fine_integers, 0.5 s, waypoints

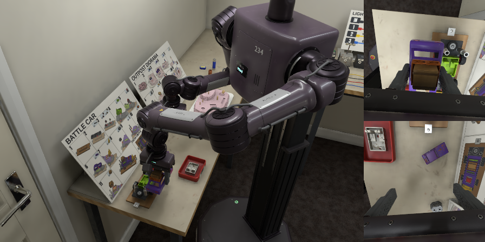R 304 -236 121, 0 0 -100, 75 -66 0, 110. L 459 -19 106, -1 1 -100, 67 -74 -1, 53. Base. Camera 707 668 946, -35 -70 -62, -89 45 0
30354,-23558,12144,-28620,-12896,-27,10988,45881,-1896,10595,-29237,-11282,68,5311,0,0,0

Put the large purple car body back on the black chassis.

30337,-23598,12136,-28617,-12894,-31,11000,47580,-8891,10328,-29257,-11292,23,4323,-2,-1,4
